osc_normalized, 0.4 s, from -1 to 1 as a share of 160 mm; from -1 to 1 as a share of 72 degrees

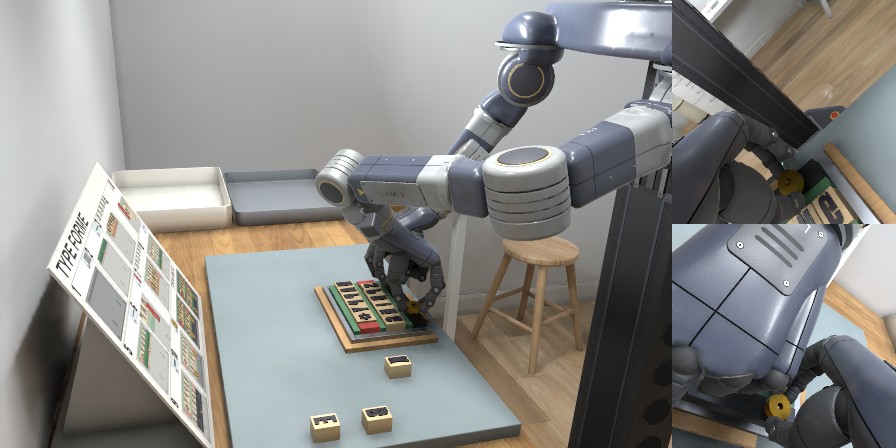R 397 -48 63, 7 0 -100, 98 -18 7, 17, tips 14 30 124, 24 61 125, 6 63 125, -10 43 56, -22 42 51. L 398 51 63, -2 0 -100, 99 -17 -2, 17, tips 15 -30 125, 24 -62 125, 6 -63 125, -10 -42 56, -22 -42 51. Base. Camera 756 858 518, -25 -90 -35, -97 26 3

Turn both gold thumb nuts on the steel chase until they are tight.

[-0.002, 0.001, 0.016, 0.000, 0.000, 0.000, 0.93, -0.014, -0.080, 0.026, 0.009, 0.027, 0.010, -0.002, 0.044, 0.023, 0.000, 0.000, 0.000, 0.000, 0.000, 0.000, 0.003, 0.001, 0.012, 0.000, -0.001, -0.006, 0.93, -0.004, 0.100, 0.038, 0.009, -0.036, 0.013, 0.001, -0.043, 0.021, 0.000, 0.000, 0.000, 0.000, 0.000, 0.000, 0.000, 0.000, 0.000]
